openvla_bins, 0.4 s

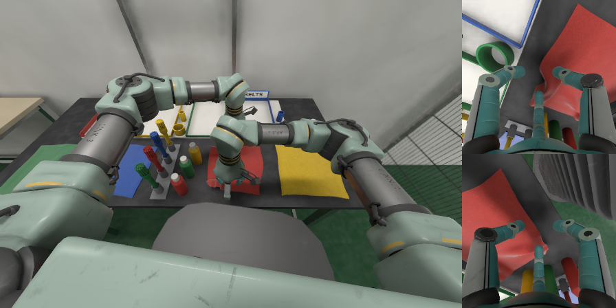R -6 113 543, -1 67 74, -92 29 -28, 53, tips 0 -35 146, 30 17 147, -30 17 147. L 12 -74 686, 0 55 83, 84 46 -30, 52, tips 0 34 147, 30 -17 147, -29 -17 147. Base. Head 8 52. Camera 1383, 0 -61 -79

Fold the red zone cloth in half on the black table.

128 128 128 128 127 127 96 128 128 128 128 128 128 128 128 128 128 128 129 128 129 129 95 128 128 128 128 128 128 128 128 128 128 128 128 128 128
